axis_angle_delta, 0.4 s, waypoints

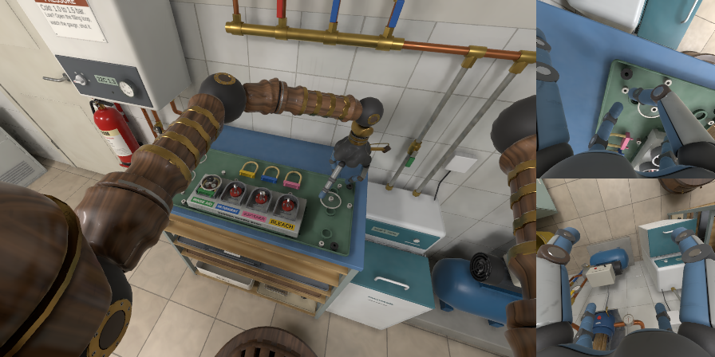R 517 -706 258, 0 0 -100, 84 54 0, 195, tips 0 -110 179, 109 0 179, 0 109 179, -109 0 179. L 746 -69 66, -1 0 -100, -46 -89 0, 21, tips 0 20 179, 146 0 158, 0 -21 179, -137 0 165. Base. Camera 114 21 708, 63 21 -75, 32 -95 0

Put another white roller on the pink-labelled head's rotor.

right position: 0.0 0.0 0.0; rotation: -0.99 0.11 -0.01 0.1; middle: 0.0 0.0 0.0
left position: 0.0 0.1 -0.7; rotation: -0.49 -0.86 -0.16 0.5; gripper: 2.1; thumb: 0.0 0.1 0.0; index: 0.0 0.0 0.0; middle: 0.0 0.0 0.0; ring: -0.8 0.0 -0.8
base: 0.0 0.0 0.0
